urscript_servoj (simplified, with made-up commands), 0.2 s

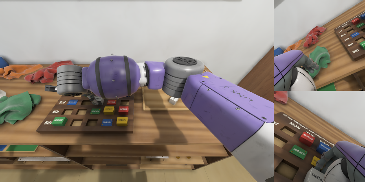R joints 115 2 -89 91 45 -96 101, 534 113 850, 1 4 -100, 97 -24 0, 25, tips 14 25 124, 24 65 126, 6 66 125, -10 43 56. L joints 8 57 78 124 84 -108 2, 300 474 993, 0 0 -100, -100 0 0, 96, tips 15 12 123, 21 -106 124, 4 -106 125, -13 -107 122. Torso joints 324. Base. Head -10 44. Camera 194 -15 1208, 70 -13 -70, -18 -98 0
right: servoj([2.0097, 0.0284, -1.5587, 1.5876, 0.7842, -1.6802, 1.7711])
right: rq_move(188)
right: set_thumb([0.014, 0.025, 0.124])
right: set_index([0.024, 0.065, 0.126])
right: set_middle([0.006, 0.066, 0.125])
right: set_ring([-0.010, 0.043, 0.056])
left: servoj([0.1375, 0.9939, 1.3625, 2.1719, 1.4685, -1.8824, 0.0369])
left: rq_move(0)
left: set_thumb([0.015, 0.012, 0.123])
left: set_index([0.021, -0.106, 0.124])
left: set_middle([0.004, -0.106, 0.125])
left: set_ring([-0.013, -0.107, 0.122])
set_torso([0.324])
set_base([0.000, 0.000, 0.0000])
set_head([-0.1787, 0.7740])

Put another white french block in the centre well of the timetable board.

right: servoj([1.9992, 0.0282, -1.5653, 1.5847, 0.7746, -1.6733, 1.7735])
right: rq_move(227)
right: set_thumb([0.016, 0.040, 0.121])
right: set_index([0.023, 0.056, 0.124])
right: set_middle([0.005, 0.060, 0.122])
